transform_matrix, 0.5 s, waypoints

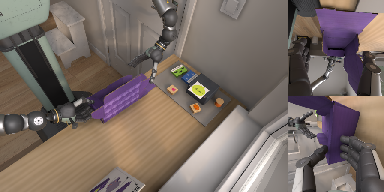R 428 46 833, 12 90 -43, 18 -44 -88, 27, tips 0 -27 145, 23 18 145, 0 18 145, -23 16 145. L 445 361 863, -1 -75 -66, 100 -4 2, 126, tips 0 76 145, 23 -74 146, 0 -74 146, -23 -73 147. Base. Camera 904 -109 1608, -38 41 -83, 69 72 5
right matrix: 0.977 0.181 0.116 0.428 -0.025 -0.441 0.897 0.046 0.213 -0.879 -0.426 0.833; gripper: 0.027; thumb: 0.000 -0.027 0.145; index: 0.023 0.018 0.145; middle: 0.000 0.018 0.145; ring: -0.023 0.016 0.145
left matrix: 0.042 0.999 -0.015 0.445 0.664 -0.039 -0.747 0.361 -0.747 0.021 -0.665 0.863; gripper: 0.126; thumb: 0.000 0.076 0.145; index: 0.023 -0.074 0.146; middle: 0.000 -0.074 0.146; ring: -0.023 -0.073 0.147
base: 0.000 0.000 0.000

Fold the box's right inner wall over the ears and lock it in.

right matrix: 0.978 0.178 0.109 0.425 -0.017 -0.454 0.891 0.047 0.208 -0.873 -0.441 0.825; gripper: 0.012; thumb: 0.000 -0.003 0.136; index: 0.023 0.012 0.143; middle: 0.000 0.012 0.144; ring: -0.023 0.011 0.143
left matrix: -0.211 0.972 0.098 0.413 0.839 0.232 -0.492 0.336 -0.502 -0.022 -0.865 0.894; thumb: 0.000 0.075 0.145; index: 0.023 -0.074 0.147
